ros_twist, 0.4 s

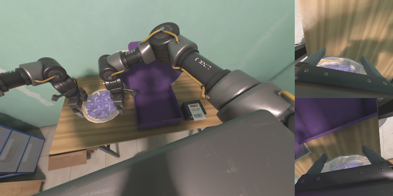R 492 7 130, 0 -1 -100, -96 27 0, 110. L 549 224 130, 0 1 -100, 97 -25 0, 110. Base. Camera 118 -23 716, 52 -18 -83, -33 -95 0

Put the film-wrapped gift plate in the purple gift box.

right_twist: {linear: {x: 0.000, y: 0.000, z: 0.000}, angular: {x: 0.00, y: 0.00, z: 0.00}}
right_gripper: {position: 0.110}
left_twist: {linear: {x: 0.000, y: 0.000, z: 0.000}, angular: {x: 0.00, y: 0.00, z: 0.00}}
left_gripper: {position: 0.110}
cmd_vel: {linear: {x: 0.000, y: 0.000}, angular: {z: -0.096}}
